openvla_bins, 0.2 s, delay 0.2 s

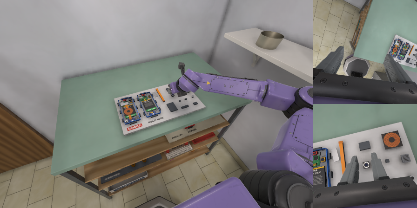R 89 -74 706, -22 7 97, 94 -25 23, 31. L -485 -65 253, 6 39 92, 82 -54 18, 94. Base. Head -22 48. Camera 528, 0 -67 -74

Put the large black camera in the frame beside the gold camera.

128 132 132 128 124 122 84 128 128 128 128 128 128 255 128 128 128 128 128
